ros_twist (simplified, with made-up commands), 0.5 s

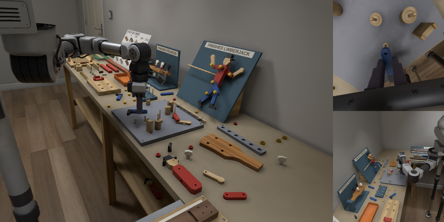R 557 -56 73, -1 -1 -100, -61 -79 1, 17. Base. Camera 122 -712 440, 60 68 -43, 77 -64 5

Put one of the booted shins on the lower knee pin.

twist: {linear: {x: 0.000, y: 0.003, z: -0.055}, angular: {x: 0.00, y: 0.00, z: 0.00}}
gripper: {position: 0.000}
cmd_vel: {linear: {x: 0.000, y: 0.000}, angular: {z: 0.000}}
